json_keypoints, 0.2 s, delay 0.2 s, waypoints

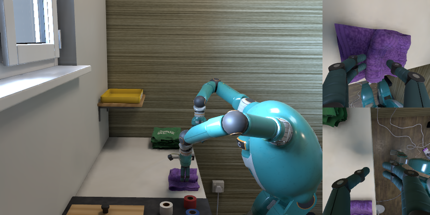R 363 -240 113, 0 0 -100, -100 -1 0, 29, tips 0 -24 145, 12 22 147, -12 22 147. L 475 132 53, 1 -38 -93, 0 -93 38, 46, tips 0 32 146, 12 -31 147, -12 -31 147. Base. Camera 595 1582 702, 0 -98 -21, -100 0 1
{"right": {"points": [363.1, -239.9, 232.6, 387.6, -239.7, 112.6, 338.7, -240.0, 112.6], "thumb": [0.0, -23.7, 145.4], "index": [11.5, 22.1, 147.1], "middle": [-11.5, 22.4, 146.8]}, "left": {"points": [474.8, 177.4, 164.3, 475.5, 101.5, 65.6, 475.4, 162.5, 40.7], "thumb": [0.0, 32.1, 145.7], "index": [11.5, -30.9, 146.9], "middle": [-11.5, -30.7, 146.8]}, "base": [0.0, 0.0, 0.000]}

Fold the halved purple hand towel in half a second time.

{"right": {"points": [363.0, -240.0, 232.6, 387.7, -239.7, 112.6, 338.7, -240.0, 112.6], "thumb": [0.0, -23.8, 145.4], "index": [11.5, 20.9, 147.0], "middle": [-11.5, 21.1, 146.7]}, "left": {"points": [474.7, 173.3, 169.8, 475.4, 94.1, 70.8, 475.3, 170.9, 43.0], "thumb": [0.0, 41.9, 145.7], "index": [11.5, -40.5, 146.9], "middle": [-11.5, -41.3, 146.8]}, "base": [0.1, 0.0, 0.000]}
